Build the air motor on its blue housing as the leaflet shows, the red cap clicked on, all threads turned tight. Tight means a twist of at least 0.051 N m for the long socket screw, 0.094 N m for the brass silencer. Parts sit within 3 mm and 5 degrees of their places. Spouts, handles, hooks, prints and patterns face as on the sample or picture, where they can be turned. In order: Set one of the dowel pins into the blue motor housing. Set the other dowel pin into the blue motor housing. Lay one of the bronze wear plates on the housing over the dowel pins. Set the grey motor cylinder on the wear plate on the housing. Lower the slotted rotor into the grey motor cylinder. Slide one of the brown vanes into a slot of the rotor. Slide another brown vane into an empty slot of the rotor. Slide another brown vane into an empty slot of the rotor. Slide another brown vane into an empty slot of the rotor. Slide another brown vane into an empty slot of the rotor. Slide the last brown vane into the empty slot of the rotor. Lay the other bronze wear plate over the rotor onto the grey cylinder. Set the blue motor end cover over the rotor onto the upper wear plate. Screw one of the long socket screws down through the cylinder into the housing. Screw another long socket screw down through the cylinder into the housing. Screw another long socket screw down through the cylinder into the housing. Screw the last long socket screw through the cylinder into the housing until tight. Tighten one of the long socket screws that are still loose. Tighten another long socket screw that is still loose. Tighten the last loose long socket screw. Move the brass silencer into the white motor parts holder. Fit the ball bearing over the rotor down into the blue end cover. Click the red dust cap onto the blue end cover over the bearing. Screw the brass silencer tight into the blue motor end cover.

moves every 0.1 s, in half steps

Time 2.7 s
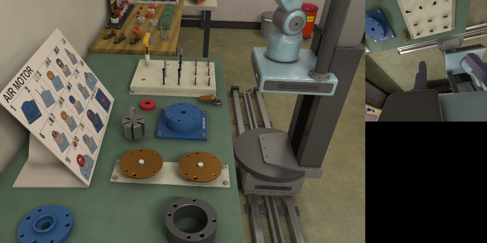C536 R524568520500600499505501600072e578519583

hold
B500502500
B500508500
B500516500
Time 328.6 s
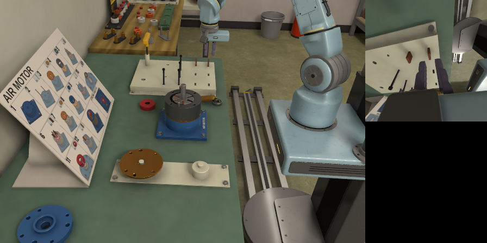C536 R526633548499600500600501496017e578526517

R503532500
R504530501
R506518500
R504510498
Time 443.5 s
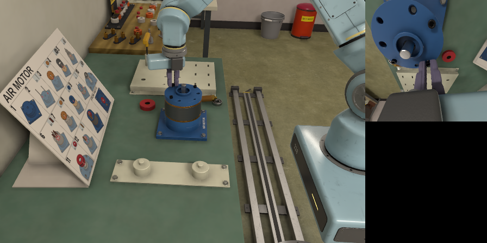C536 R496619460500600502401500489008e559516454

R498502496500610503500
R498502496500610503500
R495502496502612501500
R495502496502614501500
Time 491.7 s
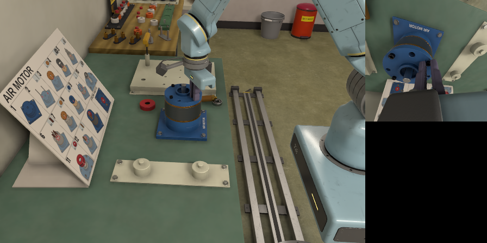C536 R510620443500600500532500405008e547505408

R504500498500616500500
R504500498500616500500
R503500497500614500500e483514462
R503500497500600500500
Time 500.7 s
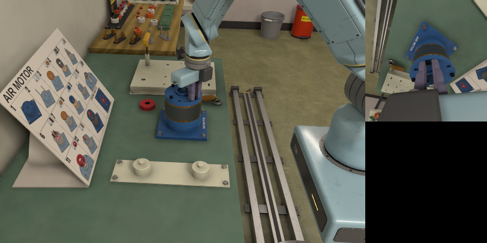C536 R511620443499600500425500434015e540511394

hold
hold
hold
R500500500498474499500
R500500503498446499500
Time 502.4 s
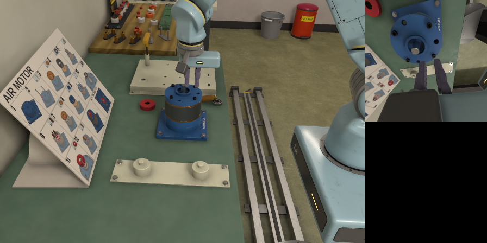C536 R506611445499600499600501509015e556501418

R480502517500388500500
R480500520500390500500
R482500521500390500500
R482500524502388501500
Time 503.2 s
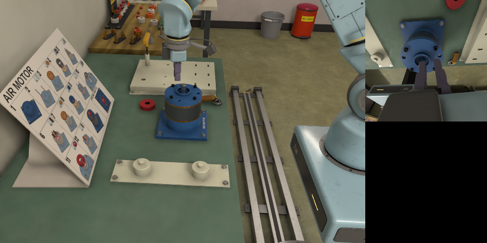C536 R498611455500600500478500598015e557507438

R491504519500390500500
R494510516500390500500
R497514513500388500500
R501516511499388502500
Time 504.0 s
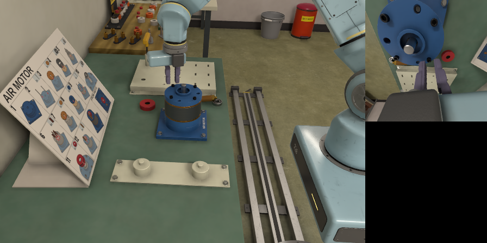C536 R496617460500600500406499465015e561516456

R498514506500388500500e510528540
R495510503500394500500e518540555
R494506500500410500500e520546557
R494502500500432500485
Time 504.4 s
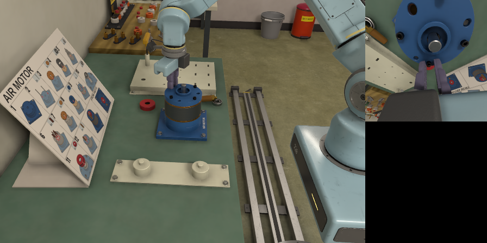C536 R495620461499600500459500409015e564524467

R497498497500462500500
R498500496500486500500
R500500497
hold
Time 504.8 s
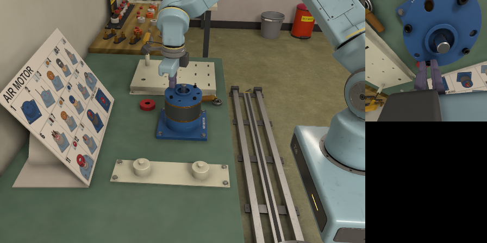C536 R495620461499600500475500403008e565526468

hold
R501500498498524499500
R501500498498550499500
R503500497500574500500e491480477
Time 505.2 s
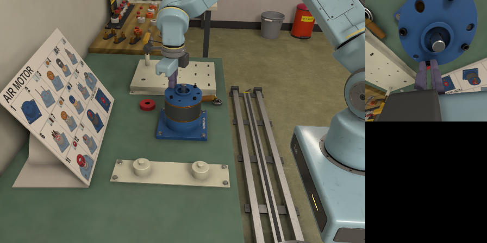C536 R495620461500600500458500409008e564525467

R503500497500594500500
R502500494500602500500
R502500494500606500500
R501500496500606500500
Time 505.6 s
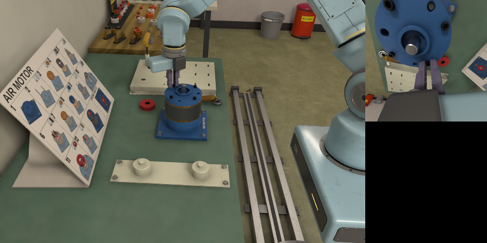C536 R495620460500600499407499463008e562520460

R500500494500606500500
R500500494500608500500
R498500493500610500500
R497500495501610498500
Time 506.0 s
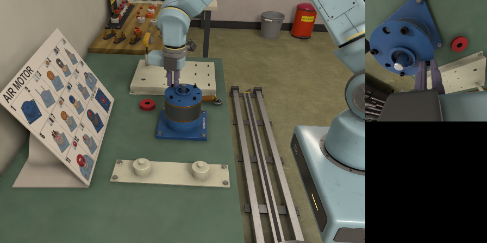C536 R496620459499600499410500543008e559516454

R497500495501612498500
R495500496500610500500
R495500496500612500500
R494500498500612500500
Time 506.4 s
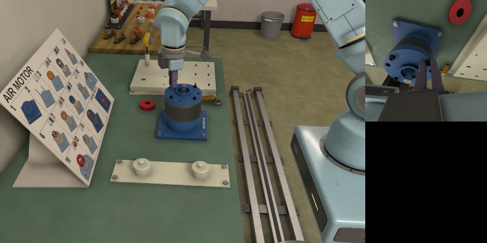C536 R495620459499600499473500596008e554514445

R494500498500612500500
R494500500500612500500
R494500500500612500500
R496500502500612500500
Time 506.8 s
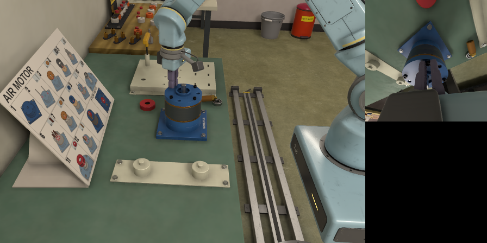C536 R494620459499600500555501583008e550513437

R496500502500612500500
R497500503498612499500
R497500503498610499500
R499500504500612500500e482502472
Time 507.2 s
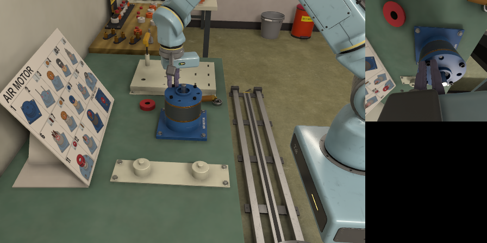C536 R493620459499600499599501513008e545513429

R500500503500612500500
R502500504500612500500
R502500504500612500500
R503500503500612500500
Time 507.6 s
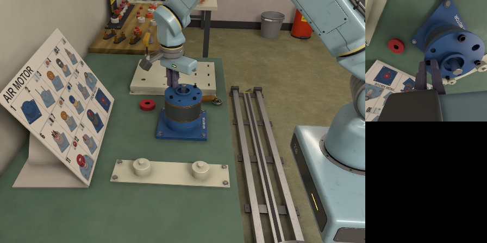C536 R493620460499600500575500434008e541514422

R504500501500612500500
R504500501500614500500
R504502501500612500500
R506502500500614500500e480514465
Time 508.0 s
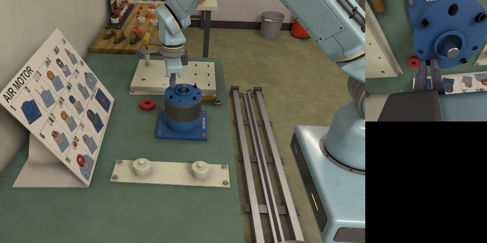C536 R494620461499600500499500400008e535517413

R505502497500612500500
R505502497500596500500
R503502497500572500510
R501502498500546500507
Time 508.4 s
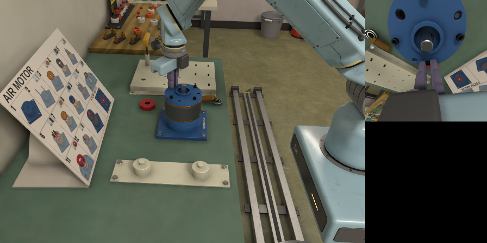C536 R495620460499600500433499425011e532520406

R498502499500518500500
hold
hold
hold
hold
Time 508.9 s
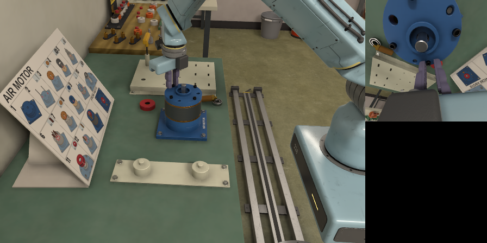C536 R495620460499600500427500432015e531521405

R500500500500474500500
R500500503500446500500
R498496506500418500500
R496490505500396500500
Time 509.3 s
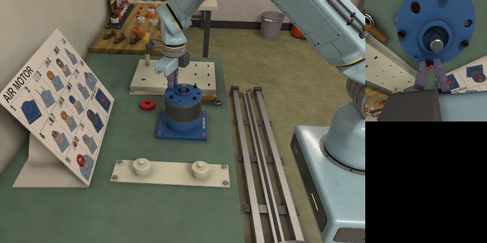C536 R495619461499600500466500406015e533518409

R493484502500386500500
R493480499500388500500
R493478499500386500500
R494478498498386499500e534480540
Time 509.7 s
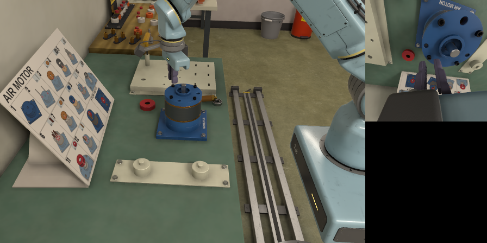C536 R494615461499600500550500413015e540513417

R495480496498388499500e531482537
R500484494500386500500e529482533
R507490492500388500500
R512494492500386500500
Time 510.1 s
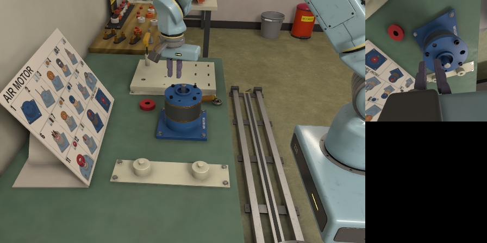C536 R494612460499600500598501483015e547509425

R517496493500390500500
R522498493500390500500
R526500494500388500500
R529500494500386500500
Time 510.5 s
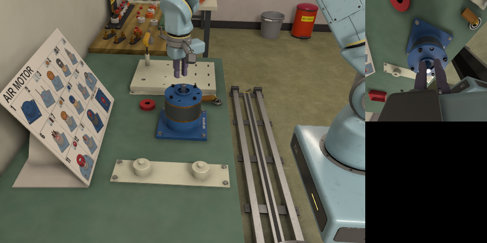C536 R499611458499600500577501564015e554506431

R529500494500388500500
R531500495500388500500
R532500496500388500500
R533500499500388500500
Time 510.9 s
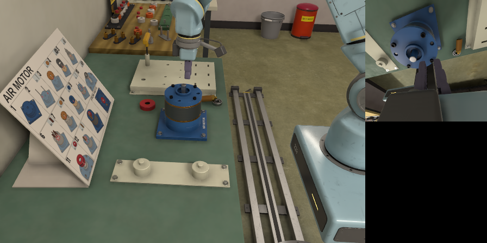C536 R506611457499600500502500600015e561504437

R530500499500386500500e538496533
R526500501500388500500e537500534
R523504504500388500500
R517510504500388500500
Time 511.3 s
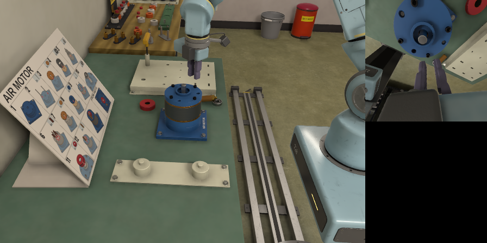C536 R512612458500600500425500567015e569504444

R512516505500386500500
R505518507500388500500
R502520507500388500500
R502522507500386500500
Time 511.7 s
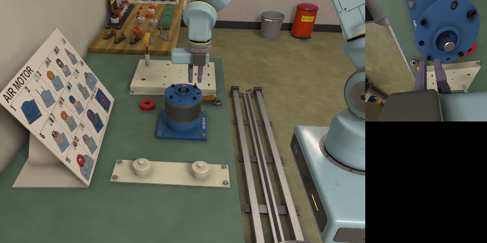C536 R513616459499600500401499486015e572508452

R499520507500386500500
R496518507500388500500
R495514506498388499500e514534551
R495510503498394499500e525550569
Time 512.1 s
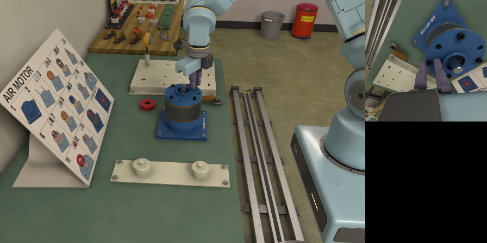C536 R512619460500600500446500416015e574514462

R494504500500412500500e524544558
R494500498500436500485
R497500495500466500500
R500502497500488500500
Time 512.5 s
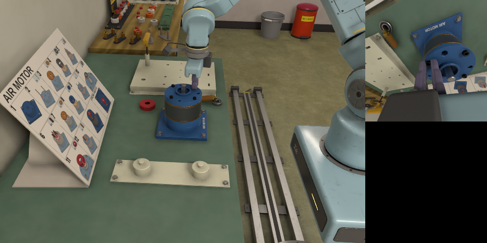C536 R511619460499600500483500401009e577520470

hold
hold
hold
R501502498500526500500
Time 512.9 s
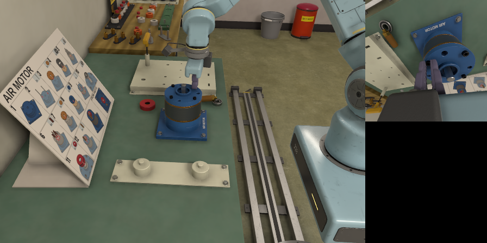C536 R511619460499600500481500402008e577520470

R503502497500552500500
R503502497498574499500
R503502497498592499500e483474464
R504502495500604500500
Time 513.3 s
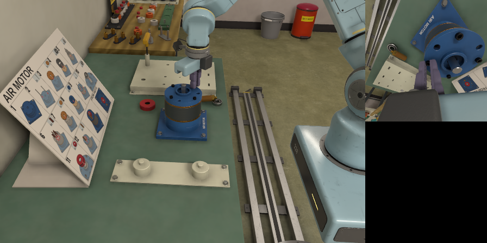C536 R512619460500600499428499430007e575516465

R504502495502608501500
R502502494500606500500
R502502494500608500500
R500502494500608500500
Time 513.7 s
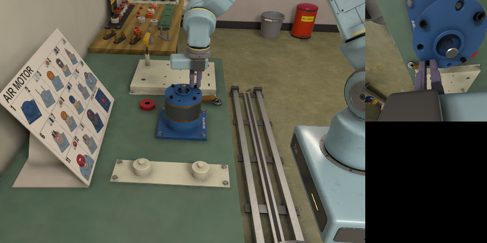C536 R512619459499600500400499504007e571512457

R500502494500610500500
R500502494498612499500
R498502493498614499500
R497502495500612500500
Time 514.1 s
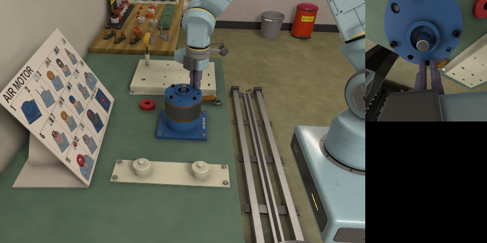C536 R512620458499600500437500578007e567508450

R497502495500614500500
R495502496498612499500
R495502496498612499500e478496470
R496502499500612500500
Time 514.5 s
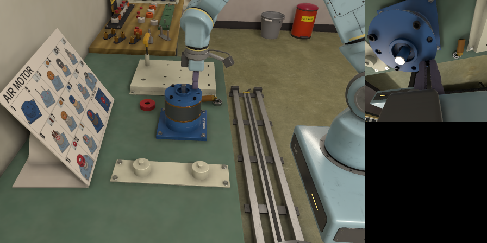C536 R511620458499600500518500598007e562506442

R496502499500614500500
R496502499498612499500
R496502502498612499500
R496502502498612499500
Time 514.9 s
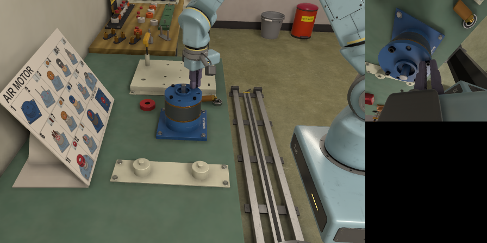C536 R510620458499600500586501551007e557506435

R497502503500612500500
R497502503500610500500e481502473
R499502502500612500500
R500502503500614500500
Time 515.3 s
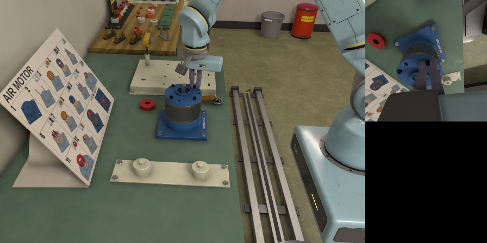C536 R510620459500600500595500469007e553506428

R500502503500612500500
R502502504499614502500
R503502503499614502500
R504502501500614500500
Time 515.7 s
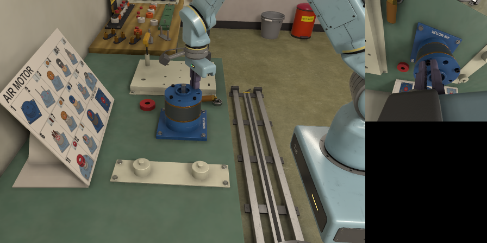C536 R510620460499600500538500408008e548508421

R504502501500612500500e476508466
R506502500500610500500
R507502498500612500500
R503502497500598500500
